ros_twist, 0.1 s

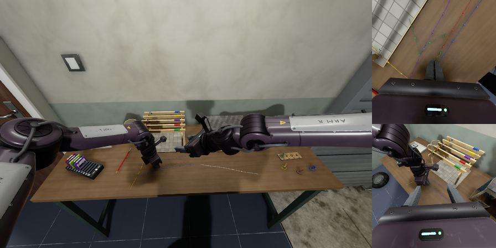R 528 -13 254, 53 59 -62, 75 -67 0, 67. L 589 130 23, 10 -14 -99, -82 -57 0, 2. Camera 142 -4 676, 77 -3 -64, -4 -100 0

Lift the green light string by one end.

right_twist: {linear: {x: -0.002, y: 0.009, z: -0.005}, angular: {x: 0.00, y: 0.00, z: 0.00}}
right_gripper: {position: 0.067}
left_twist: {linear: {x: 0.018, y: -0.011, z: 0.140}, angular: {x: 0.01, y: 0.01, z: -0.13}}
left_gripper: {position: 0.004}
